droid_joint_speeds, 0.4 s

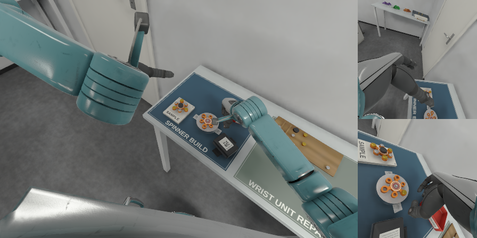R joints 30 14 -41 87 7 -67 34, 522 -96 48, 0 0 -100, 99 14 0, 16, tips 17 25 106, 17 69 108, 7 44 72. L joints 99 34 -98 144 -132 115 24, 420 143 336, 72 -36 -59, -23 -93 29, 96, tips 15 12 123, 21 -106 124, 4 -106 125. Torso joints 383. Base. Camera 114 13 626, 54 10 -83, 18 -98 0

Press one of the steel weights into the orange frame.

[-0.16, 0.46, 0.27, 0.21, 0.33, 0.09, -0.15, 0.83, 0.003, 0.000, 0.000, -0.001, 0.002, -0.003, 0.000, 0.000, 0.000, 0.00, 0.00, 0.00, 0.00, 0.00, 0.00, 0.00, 0.00, 0.000, 0.000, 0.000, 0.000, 0.000, 0.000, 0.000, 0.000, 0.000, 0.000, 0.000, 0.000, 0.000]
